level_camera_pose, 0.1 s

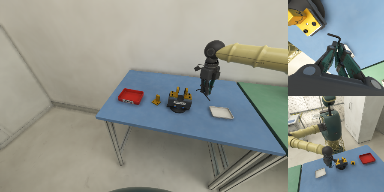R 365 405 552, 12 99 -8, 90 -7 44, 5. Base. Camera 549, 0 63 78, 100 0 0
R591601388512599492590493544005 B500500500

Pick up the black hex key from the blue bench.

R589594385502599516591491540004
